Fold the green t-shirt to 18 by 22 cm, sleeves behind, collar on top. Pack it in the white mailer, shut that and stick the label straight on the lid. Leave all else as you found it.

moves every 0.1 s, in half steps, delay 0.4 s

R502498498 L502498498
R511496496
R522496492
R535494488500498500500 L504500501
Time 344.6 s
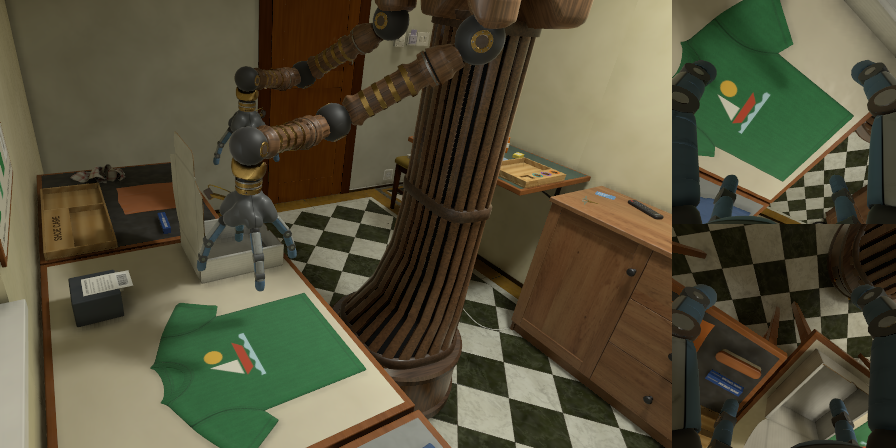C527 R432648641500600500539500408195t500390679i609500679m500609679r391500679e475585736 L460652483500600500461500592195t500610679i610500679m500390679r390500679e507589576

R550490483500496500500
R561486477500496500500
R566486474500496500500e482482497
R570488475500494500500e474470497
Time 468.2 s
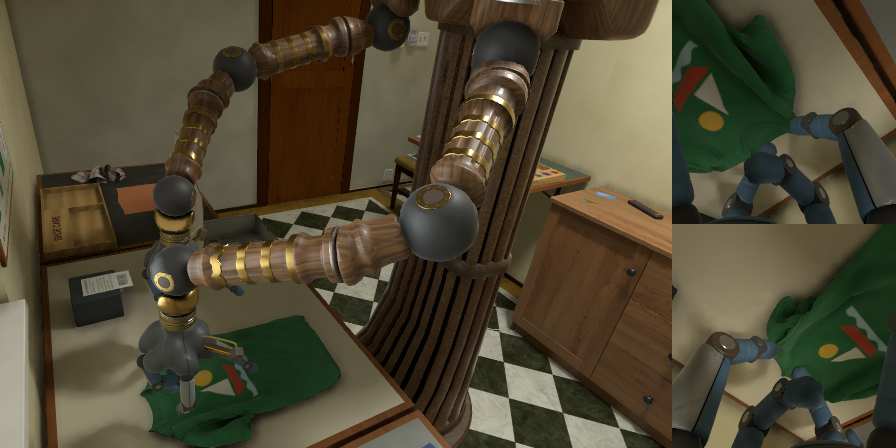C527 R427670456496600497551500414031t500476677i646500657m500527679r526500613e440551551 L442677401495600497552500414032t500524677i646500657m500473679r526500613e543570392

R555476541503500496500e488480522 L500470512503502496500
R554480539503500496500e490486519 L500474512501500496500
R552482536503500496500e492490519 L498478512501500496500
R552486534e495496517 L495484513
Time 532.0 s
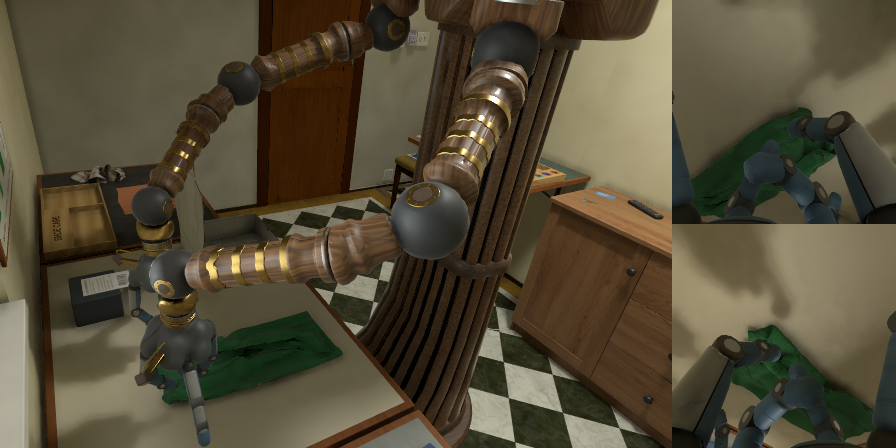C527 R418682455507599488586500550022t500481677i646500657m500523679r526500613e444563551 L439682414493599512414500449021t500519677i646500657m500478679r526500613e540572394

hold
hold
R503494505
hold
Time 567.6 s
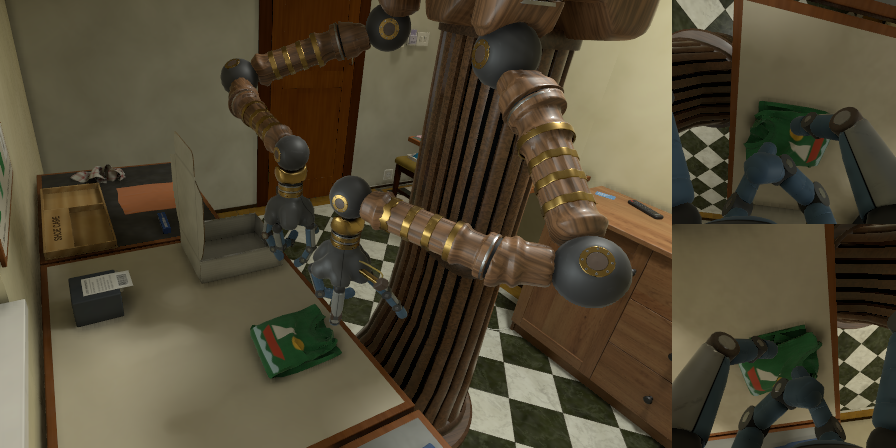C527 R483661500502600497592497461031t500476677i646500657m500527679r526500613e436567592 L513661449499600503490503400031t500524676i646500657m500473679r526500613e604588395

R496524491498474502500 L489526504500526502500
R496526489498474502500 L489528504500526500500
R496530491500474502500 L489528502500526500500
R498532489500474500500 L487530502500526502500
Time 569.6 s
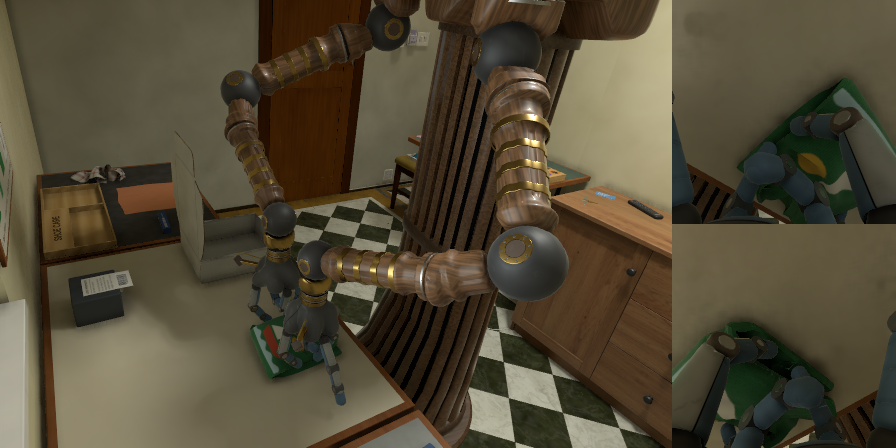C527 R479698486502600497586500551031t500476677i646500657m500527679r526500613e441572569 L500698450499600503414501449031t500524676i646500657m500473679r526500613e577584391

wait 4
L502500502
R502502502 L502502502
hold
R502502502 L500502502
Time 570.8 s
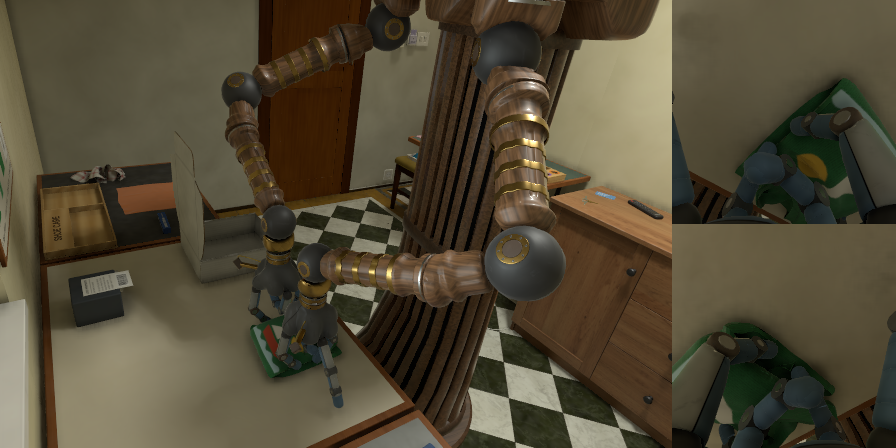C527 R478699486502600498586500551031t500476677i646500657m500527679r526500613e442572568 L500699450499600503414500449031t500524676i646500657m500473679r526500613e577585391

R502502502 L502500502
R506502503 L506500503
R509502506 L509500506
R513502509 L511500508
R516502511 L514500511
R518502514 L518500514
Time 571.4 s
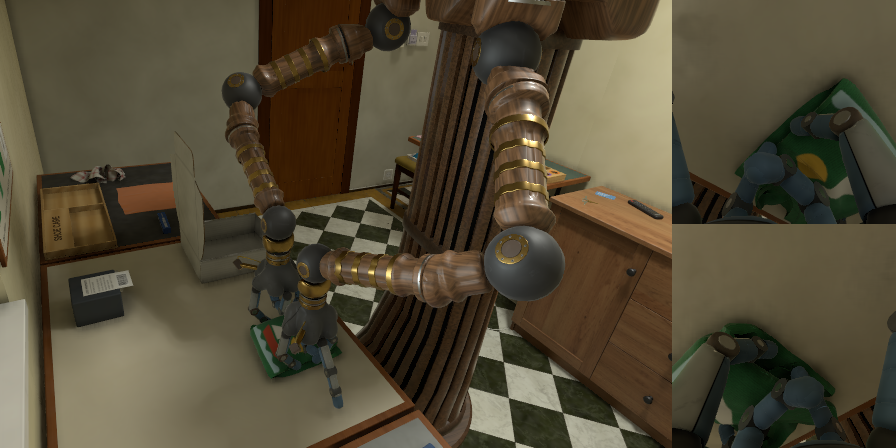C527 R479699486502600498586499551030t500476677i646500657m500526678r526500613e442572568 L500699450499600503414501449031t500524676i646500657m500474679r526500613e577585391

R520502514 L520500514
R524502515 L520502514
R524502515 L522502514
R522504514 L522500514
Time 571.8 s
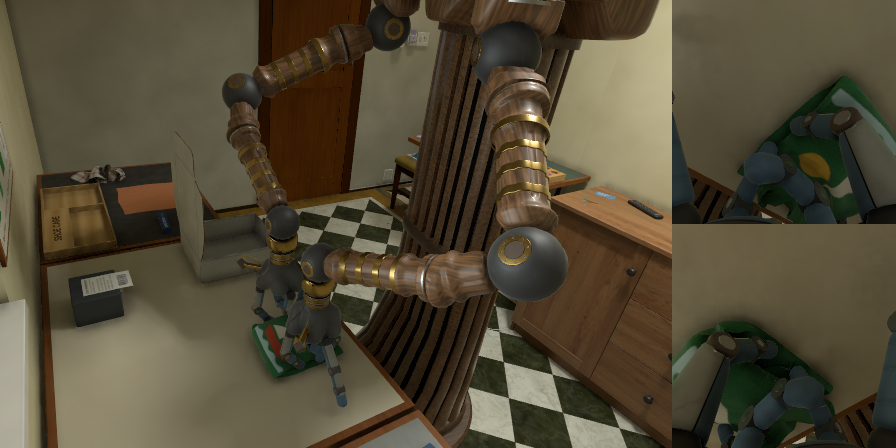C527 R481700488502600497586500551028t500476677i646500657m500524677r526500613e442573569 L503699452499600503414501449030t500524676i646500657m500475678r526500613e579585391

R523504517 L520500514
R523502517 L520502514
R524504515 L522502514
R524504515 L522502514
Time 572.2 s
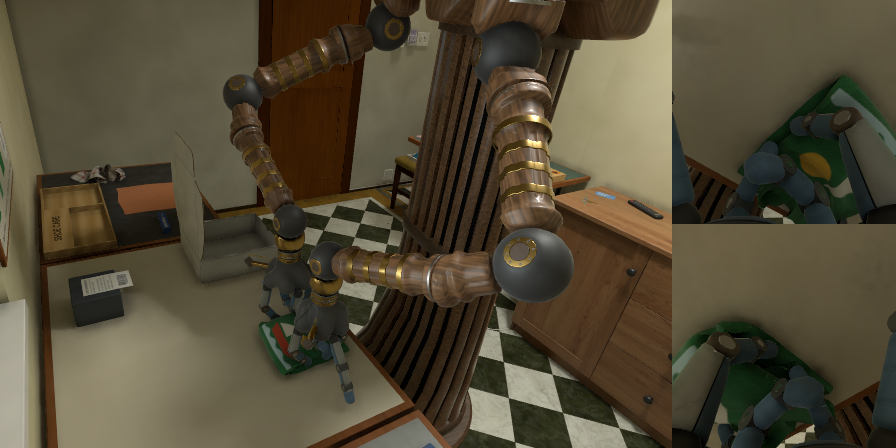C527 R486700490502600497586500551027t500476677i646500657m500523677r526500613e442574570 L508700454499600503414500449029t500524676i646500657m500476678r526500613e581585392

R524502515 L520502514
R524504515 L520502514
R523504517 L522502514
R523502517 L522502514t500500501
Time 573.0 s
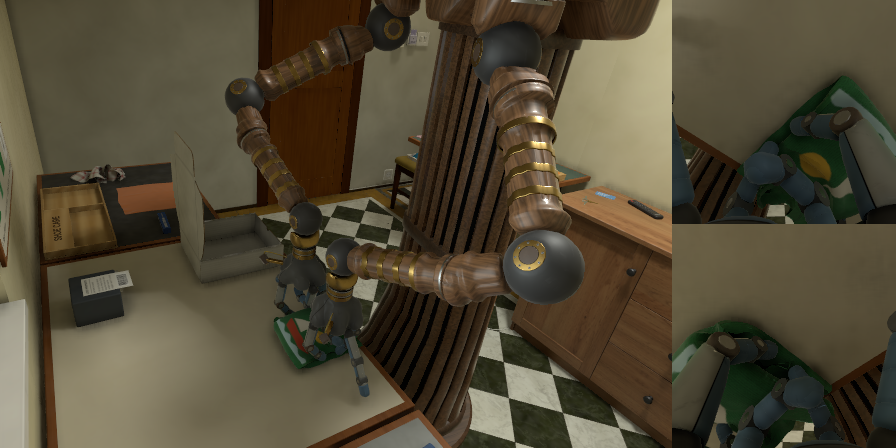C527 R495700496502600497586500551026t500476677i646500657m499522676r526500613e443577572 L516700460498600503414500449028t500524676i646500657m500476677r526500613e585586392

R524504515 L522504514
R524504515 L522502514
R522504514 L520502512
R518504512 L518502512
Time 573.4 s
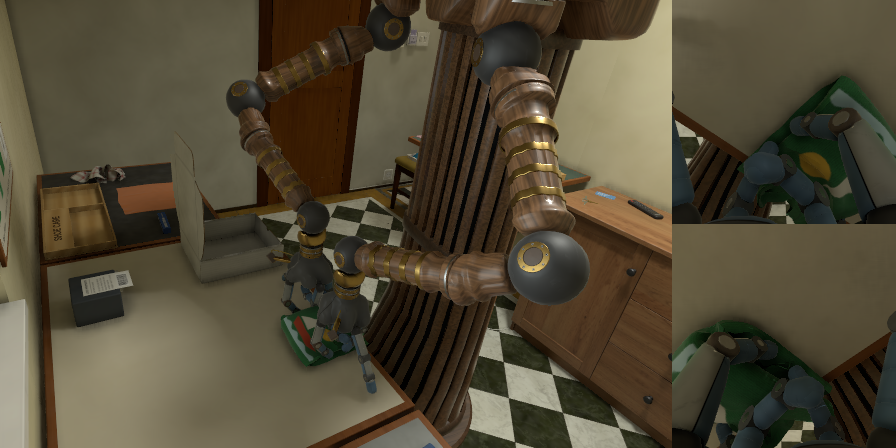C527 R499700498502600497586500551026t500476677i646500657m499522676r526500613e444578573 L520700462498600503414500449027t500523677i646500657m500476677r526500613e587586392

R514504511 L512502510
R512504510 L509502508
R509504508 L507502505
hold
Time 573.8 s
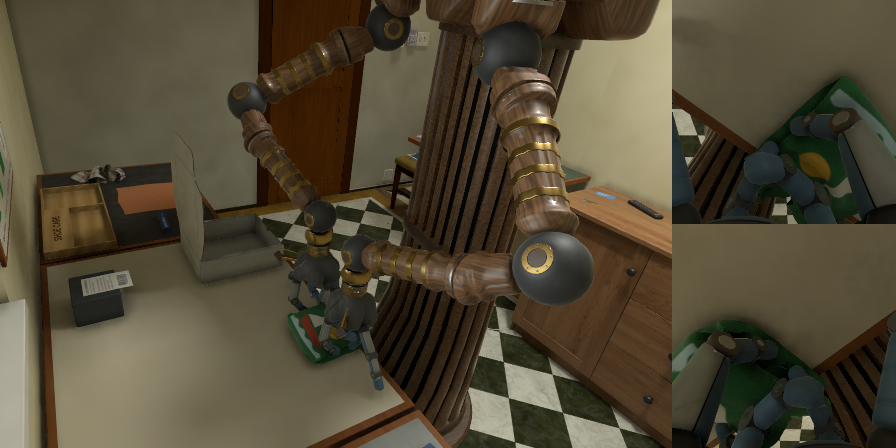C527 R503700501502600497586500551026t500476677i646500657m500522676r526500613e445580573 L524700464498600503414500449028t500523677i646500657m500476678r526500613e589586392

hold
hold
hold
hold
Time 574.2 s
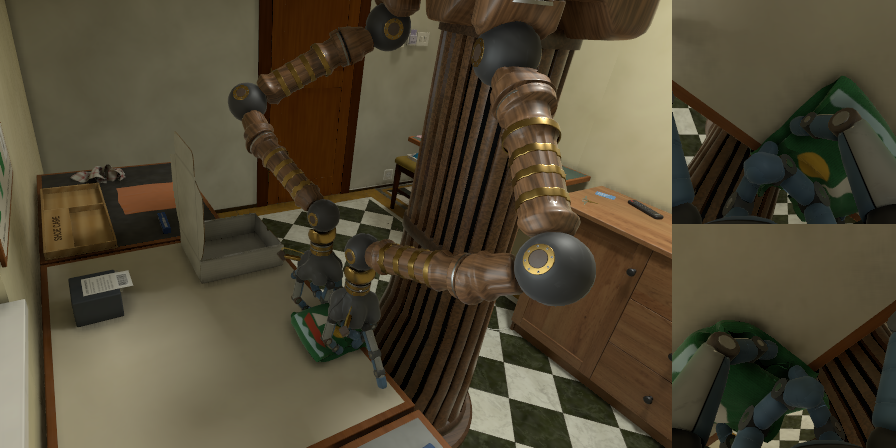C527 R505700501502600497586500551026t500476677i646500657m499522676r526500613e445580573 L525700465498600503414500449028t500524677i646500657m500476678r526500613e589587392

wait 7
R503496505 L504494501
R502486509 L504486501
R502478509 L504478501
R502472509 L506470501
R500470508498498500500 L508468500e507486493
R500470508 L506470499e509488494
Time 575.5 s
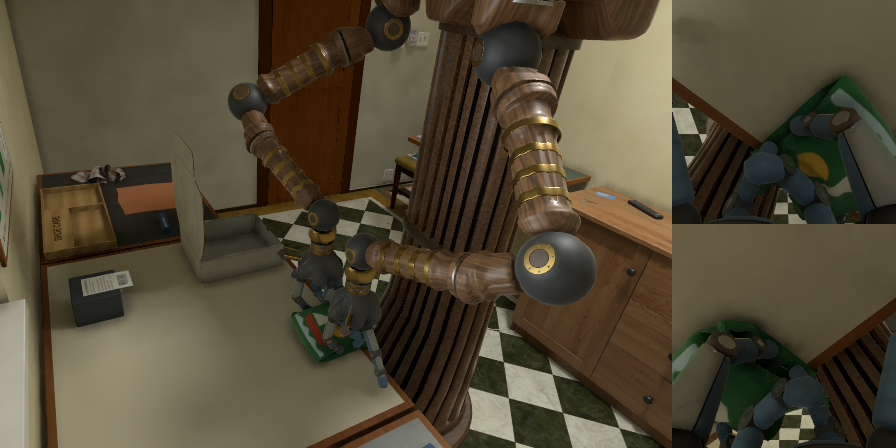C527 R505699502502600497586500551030t500476677i646500657m499526678r526500613e444579574 L526698465499600503414500449031t500524677i646500657m500474679r526500613e589586392

R501482506500500500500 L504482501
R501494504 L502494502
hold
L502498502
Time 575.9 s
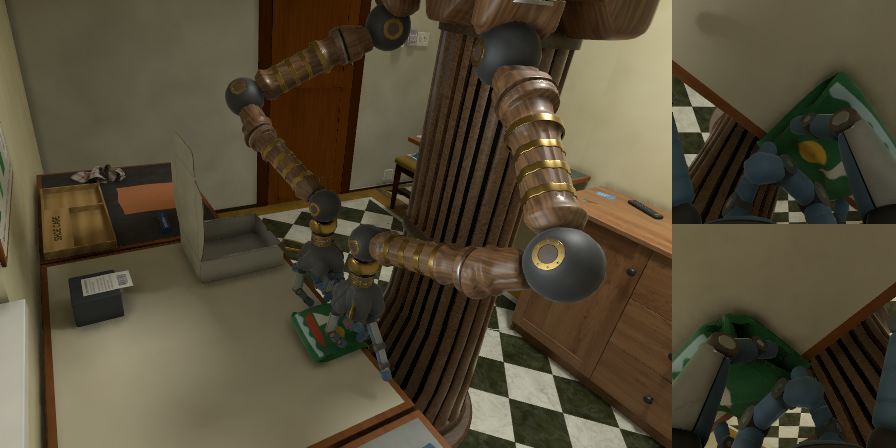C527 R505692503502600497586500552031t500476677i646500657m500527679r526500613e442576576 L527692465498600503414500449031t500524677i646500657m500473679r526500613e591583390

hold
hold
hold
hold
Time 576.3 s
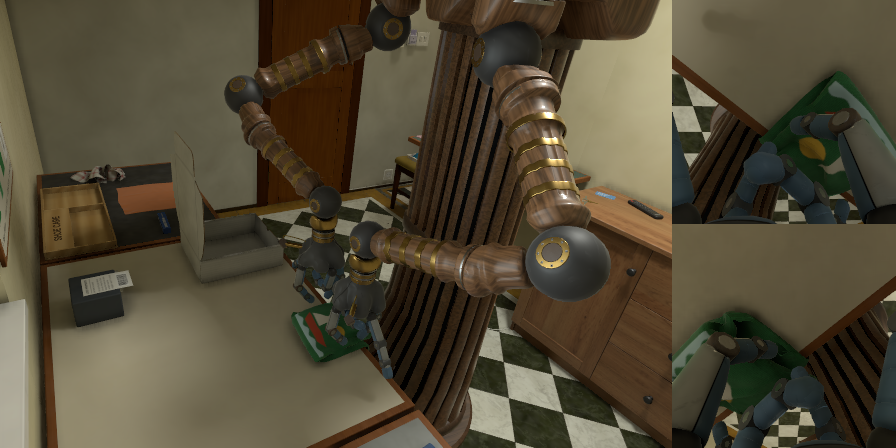C527 R505692504502600497586500551031t500476677i646500657m500527679r526500613e442576576 L527691465499600503414500449031t500524677i646500657m500473679r526500613e591582390

L500500502
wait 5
R502498502 L502498502
R503490505 L506490503
R505482507 L509482504
R506478509 L509478506
R506476509 L509478506
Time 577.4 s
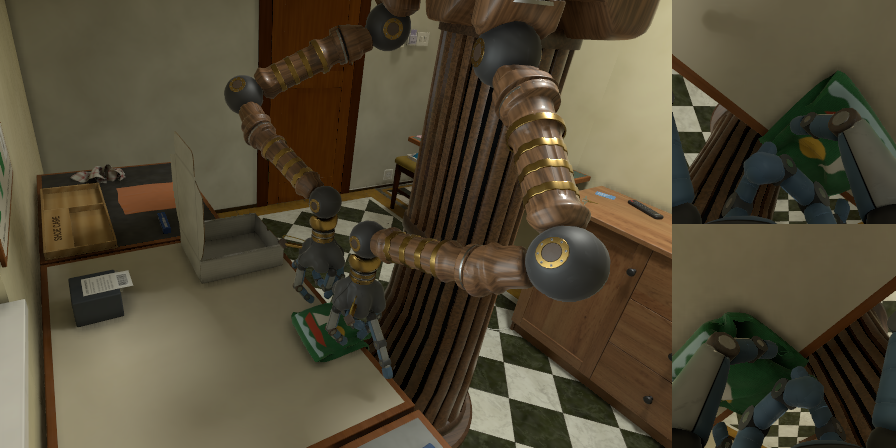C527 R505692504502600497586500551031t500476677i646500657m500527679r526500613e442576576 L527691465499600503414500449031t500524677i646500657m500473679r526500613e591582390

R507478507 L509480504
R507480507 L509480504
L507488503
R501496504
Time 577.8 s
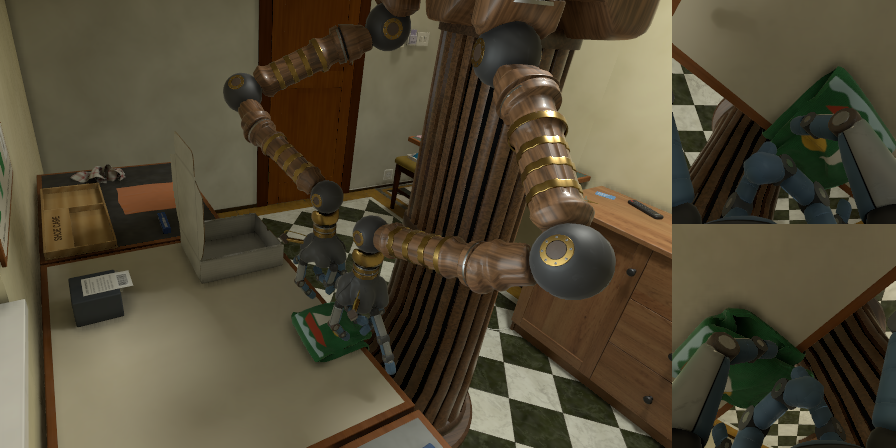C527 R506687505502600497586500551031t500476677i646500657m500527679r526500613e441574577 L529687465499600503414500449031t500524677i646500657m500473679r526500613e592580389

R502498502
hold
hold
hold
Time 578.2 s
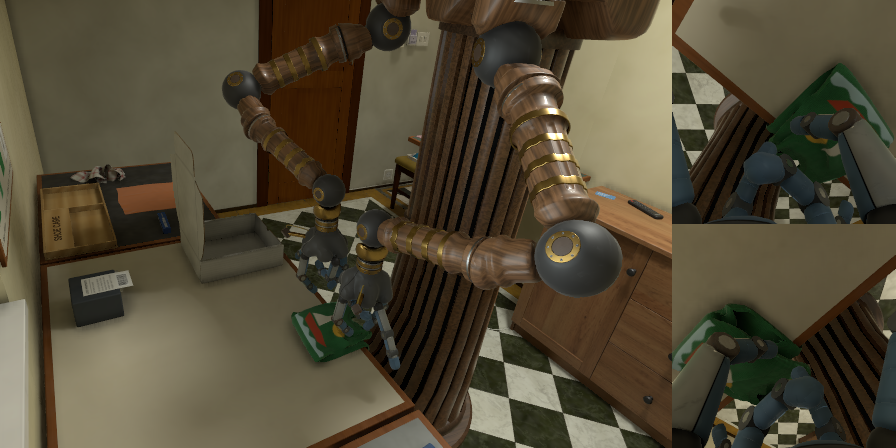C527 R507685506502600497586500551031t500476677i646500657m500527679r526500613e440573577 L530685466499600503414500449031t500524677i646500657m500473679r526500613e593579388

B498500500
B491501502
B482503504
L506496503500500502500 B473504505
B464505506
B455506508
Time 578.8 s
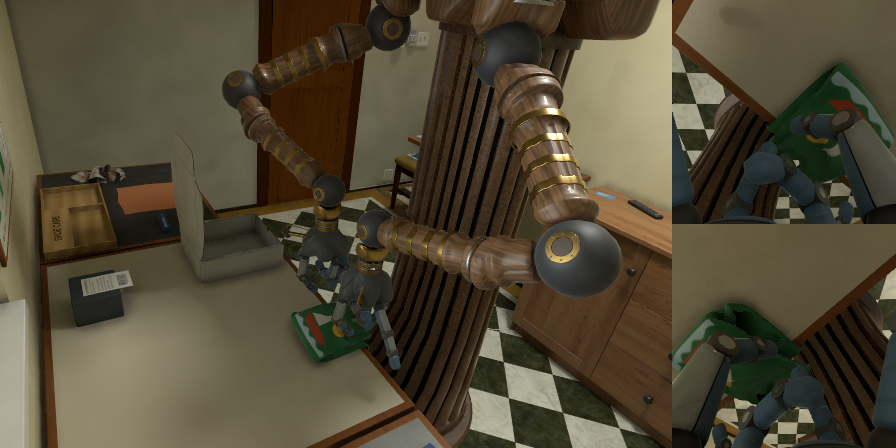C527 R508685506502600497586500551031t500476677i646500657m500527679r526500613e441573577 L531685466499600503414501449031t500524677i646500657m500473679r526500613e595579388

B449507510
B444508511
B439509511
B436509512
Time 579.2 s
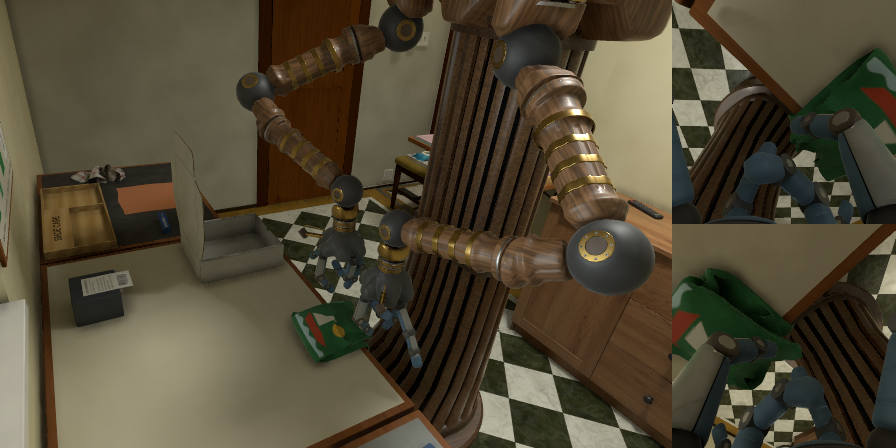C527 R524684509502600497585500553031t500476677i646500657m500527679r526500613e456573578 L548684469498600503415500447031t500524677i646500657m500473679r526500613e613579392

B434509513
B433509513
B433509513
B435509512
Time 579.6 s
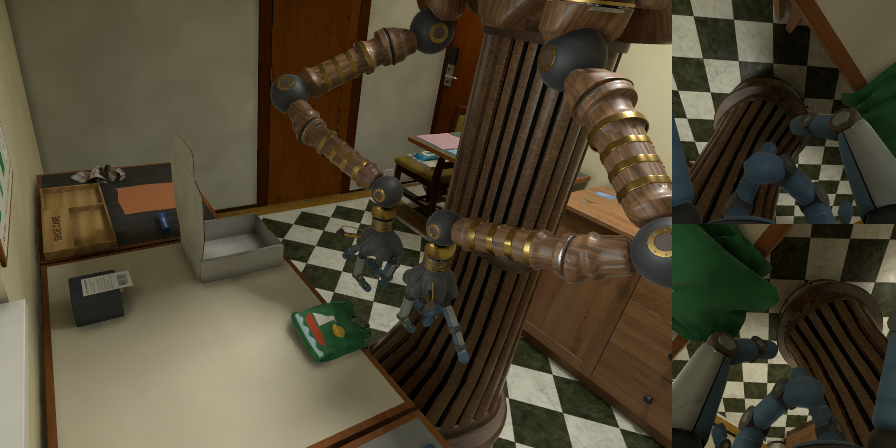C527 R551685514502600497583500556031t500476677i646500657m500527679r526500613e481573581 L577685475498600503417500444031t500524677i646500657m500473679r526500613e644579401

B439509512
B443508511
B449507510
B456506508
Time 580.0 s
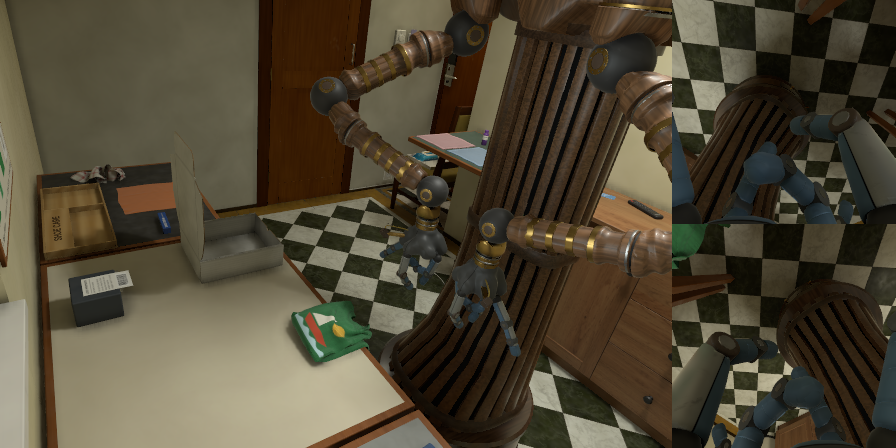C527 R582684521502600497581500559031t500476677i646500657m500527679r526500613e508573585 L609684483498600503419500441031t500524677i646500657m500473679r526500613e679579411

B463505507
B471504505
B480503504
B490502502
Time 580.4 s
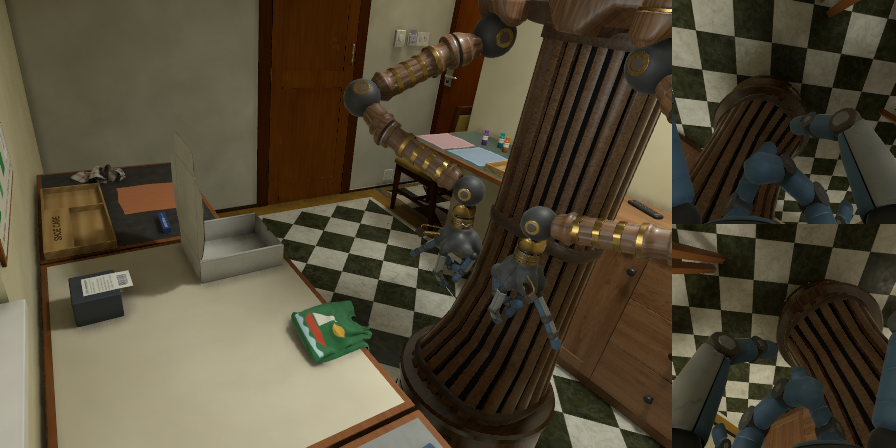C527 R605684526502600497579500562031t500476677i646500657m500527679r526500613e529573589 L633684489497600503421500439031t500524677i646500657m500473679r526500613e705579420

hold
L498500502
hold
hold
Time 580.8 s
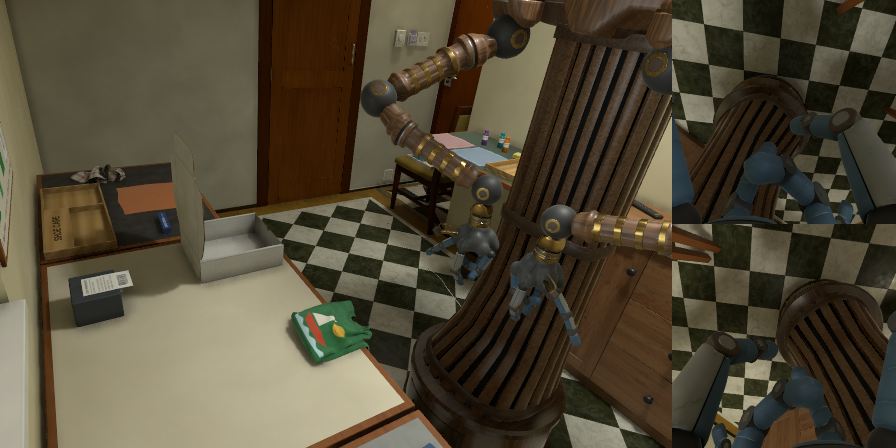C527 R615684529502600497578500563031t500476677i646500657m500527679r526500613e538573591 L643684493497600503422500438031t500524677i646500657m500473679r526500613e716579424

hold
hold
hold
hold
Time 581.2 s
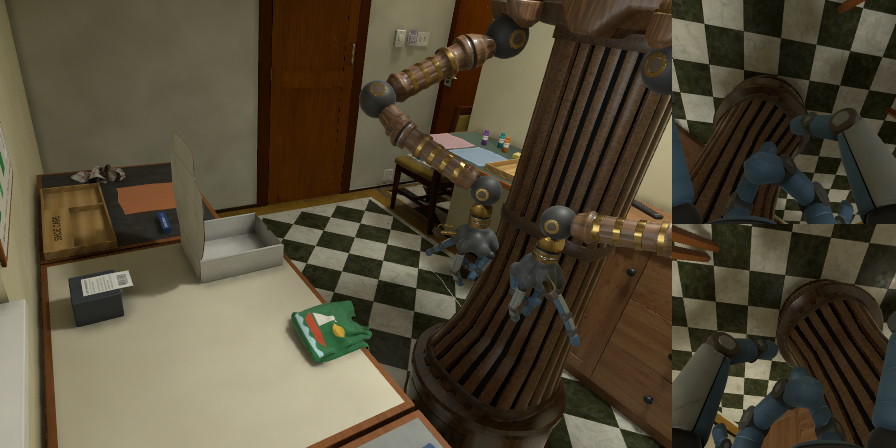C527 R614685529502600497578500563031t500476677i646500657m500527679r526500613e538573590 L642685492498600503422500438031t500524677i646500657m500473679r526500613e716579424

hold
hold
R491498504497500504500 L491498504497500504500
R480498506495502505500 L478498506497502507500
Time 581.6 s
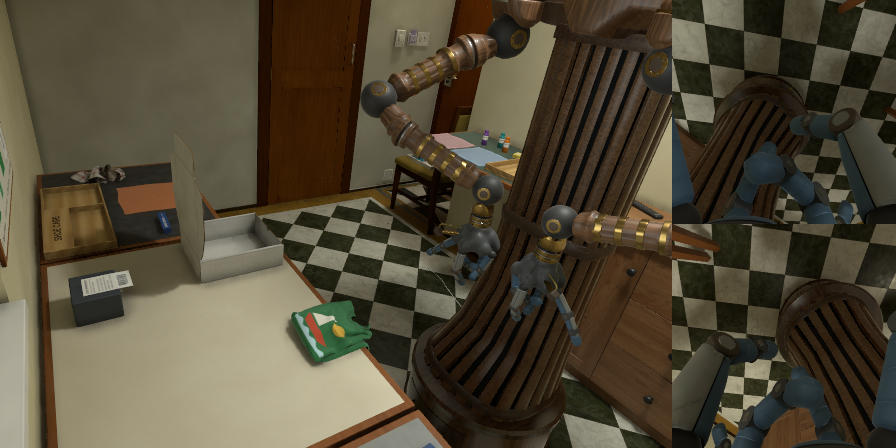C527 R614685529502600497578500563031t500476677i646500657m500527679r526500613e538573590 L643685492498600503422500438031t500524677i646500657m500473679r526500613e716579424

R470500509492502509500 L466500508494504509500
R459502511490504512500 L454500507491504513500
R448502515487504514500 L443502510491504517500e477528514
R442502515486504518500 L435502510488504520500e476534518
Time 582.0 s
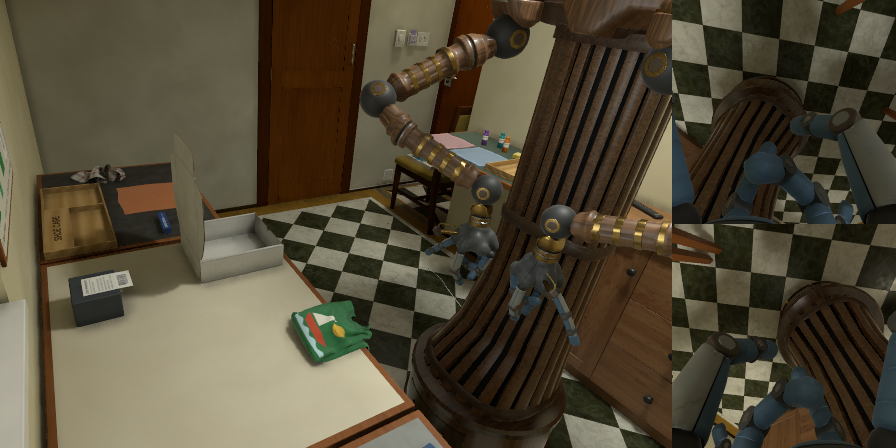C527 R612684529500600496578503562031t500476677i646500657m500527679r526500613e537572592 L640684493495600502421497438031t500524677i646500657m500473679r526500613e715580425

R436504514484506519500 L429504511486506522500e470536519
R432506514482506521500 L426504512485508524500e468536520
R434506514481506523500 L427504510487506526500e472532521
R437506510483506523500 L429506507487506526500e476530520
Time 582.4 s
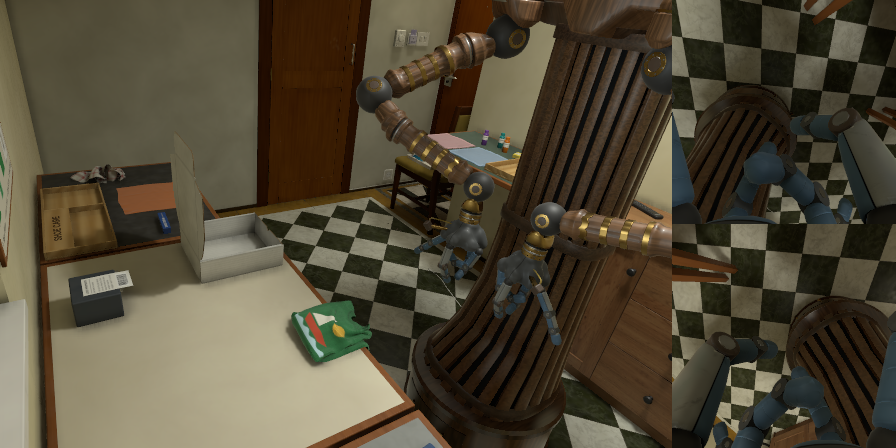C527 R601685531489599487579516559031t500476677i646500657m500527679r526500613e535570599 L628685494484599495421484441031t500524677i646500657m500473679r526500613e709586427

R442506507484506521500 L434506506485506526500e477530522
R446508504482506521500 L436508504485506526500e479530523
R449510500481506523500 L442508503485508526500e484526521
R454510497483506523500 L447508502485508526500e488524520
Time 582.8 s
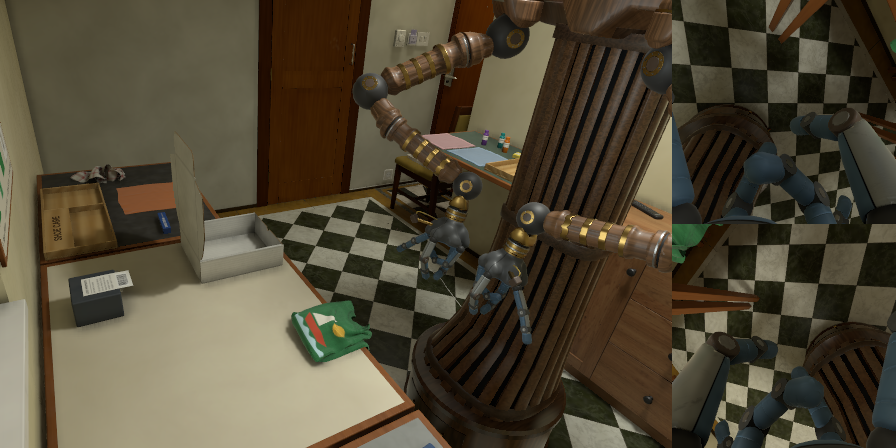C527 R585686533473593475577536552031t500476677i646500657m500527679r526500613e533571608 L611686495466593487422465448031t500524677i646500657m500473679r526500613e703593432

R456510494483502523500 L449508499487504526500e494526523
R461510491483500523500 L452510497487502526500
R461510489483500525500 L454512497487502526500
R463512489485498526500e518532503 L456514498487502528500
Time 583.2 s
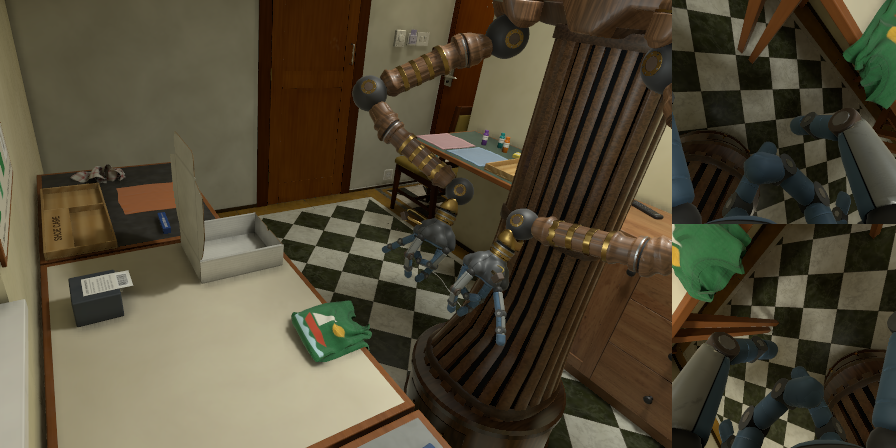C527 R573688533457583465572555543031t500476677i646500657m500527679r526500613e534575613 L596688495449584479428446457031t500524677i646500657m500473679r526500613e699599436

R463514489485498524500e527548530 L458514498485502528500
R465516491483500523500e537562554 L458514498485502526500
R467516492483500525500e546568560 L460516498487502526500
R467518492483498525500e550566556 L462518497487502526500
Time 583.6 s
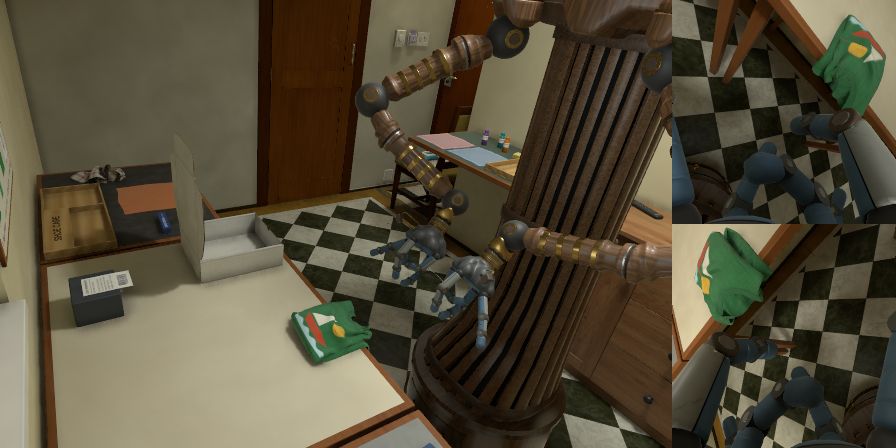C527 R563690529444570455560572536031t500476677i646500657m500527679r526500613e537580614 L585690494434570473439429464031t500524677i646500657m500473679r526500613e697605442

R469518490483498523500e552562549 L464520495487502526500
R469520490485498524500e552558536 L464520495487502526500
R471522490485498526500e549552522 L467520494485502526500
R473522491483498523500e544544504 L469522494485502526500
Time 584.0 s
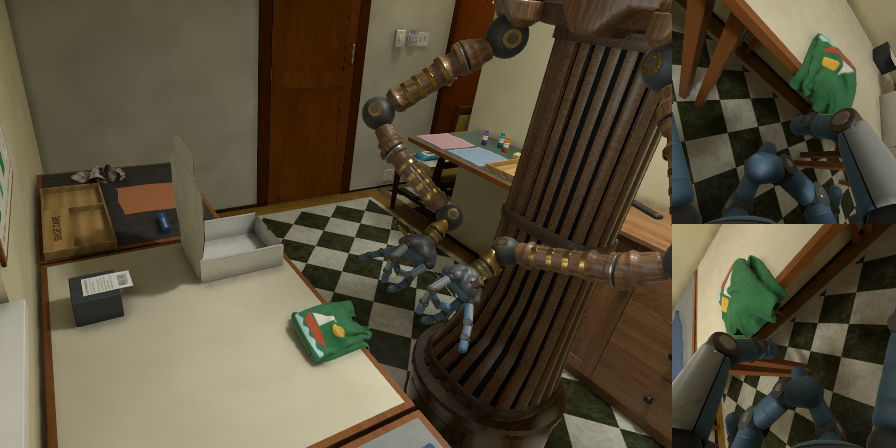C527 R555693527433553448545585527031t500476677i646500657m500527679r526500613e546594625 L575693493422553467454416473031t500524677i646500657m500473679r526500613e696611449

R477520492486498522500 L472522495487502524500
R479518492486498522500 L479520494490500522500
R483518495488500518500 L483518495490500519500
R487514495491500515500 L487514495491502515500
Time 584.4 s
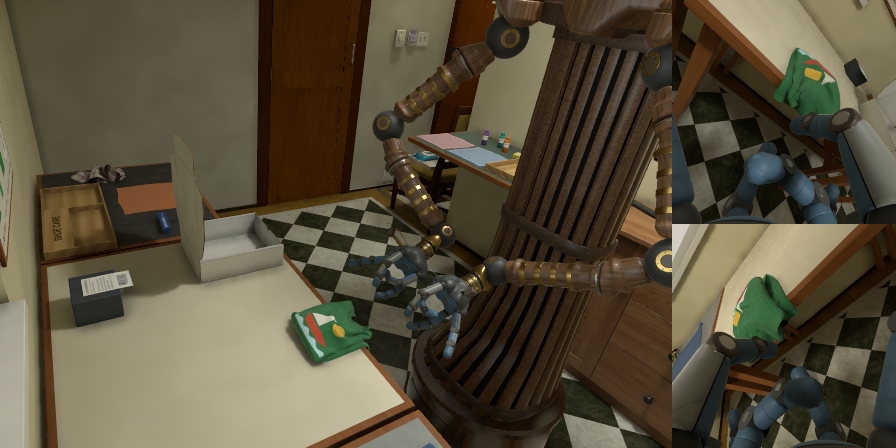C527 R548698524426534442529594517031t500476677i646500657m500527679r526500613e557605630 L567697492413534463470406484031t500524677i646500657m500473679r526500613e692618458

R493510497494498511500 L493510497494502511500
R496506499495500507500 L496506497497500507500
R500502500497500504500 L498502500
L500500502500500502500
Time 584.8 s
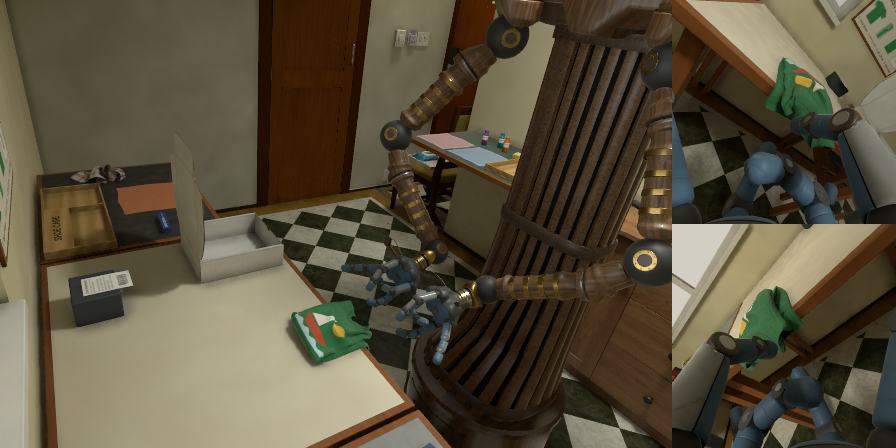C527 R544701522423518439515598509031t500476677i646500657m500527679r526500613e563611625 L562701491409518462484402491031t500524677i646500657m500473679r526500613e687622465

L502500500
hold
hold
hold
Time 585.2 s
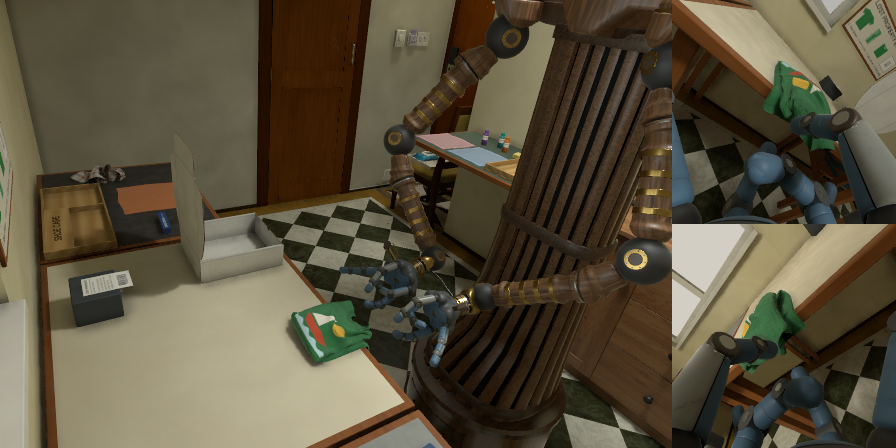C527 R543702522423513438512599507031t500476677i646500657m500527679r526500613e565612624 L561702490408514462488401493031t500524677i646500657m500473679r526500613e686623468

L502498500
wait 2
Lt500510500m500506500
hold
Lt500510500m500506500
Lt500512501m500506500
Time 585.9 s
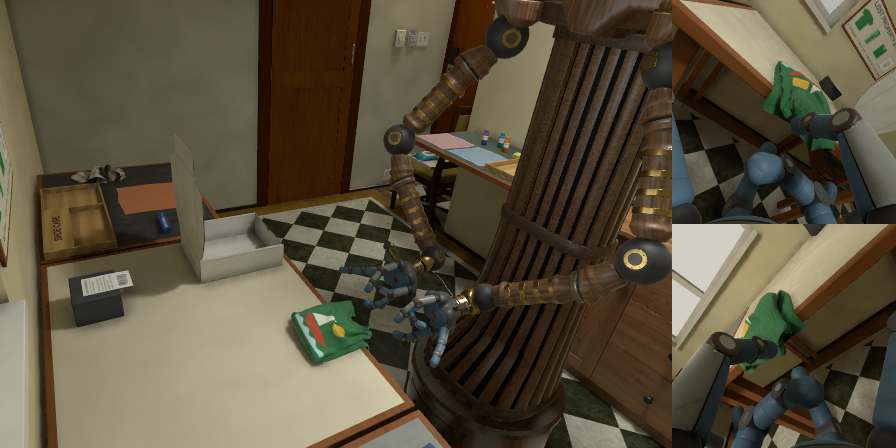C527 R543702522423514438512599507031t500476677i646500657m500527679r526500613e565612624 L561702490408514462488401493031t500524677i646500657m500473679r526500613e686623467

Lt500514502m500506500
Lt500515502m500506500
Lt500515501m500506499
Lt500517501m500506499
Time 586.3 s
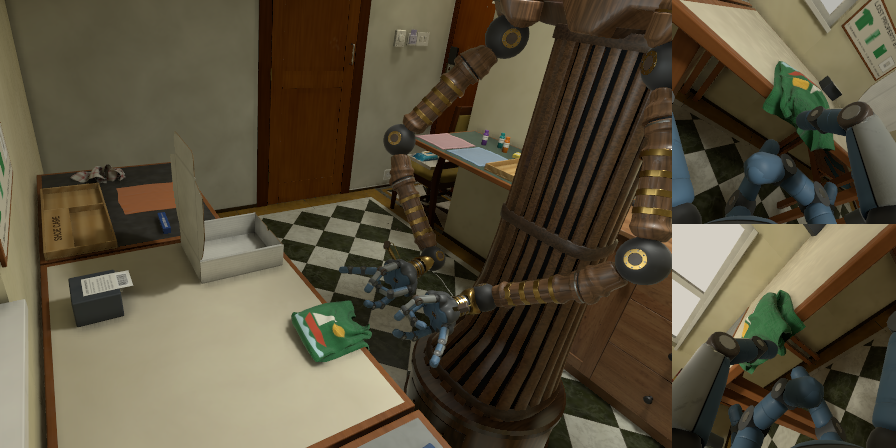C527 R543702522423514438512599507031t500476677i646500657m500527679r526500613e565612624 L561702490408514462488401493037t500536677i646500657m500479679r526500613e686623467

Lt500518501m500506499
Lt500518500m500504500
Lt500515499
hold
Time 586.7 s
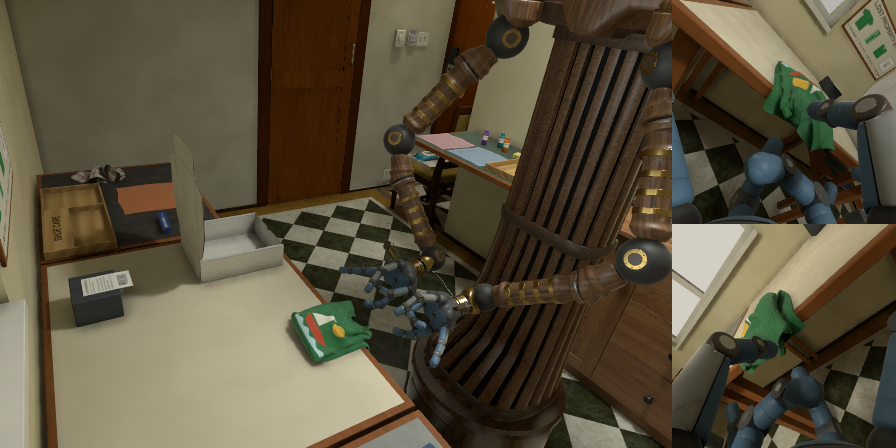C527 R543702522423514438512599507031t500476677i646500657m500527679r526500613e565612624 L561702490408514462488401493050t500556679i646500657m500486679r526500613e686623467

Rt500490500m500494500
hold
Rt500490500
Rt500488501m500494500
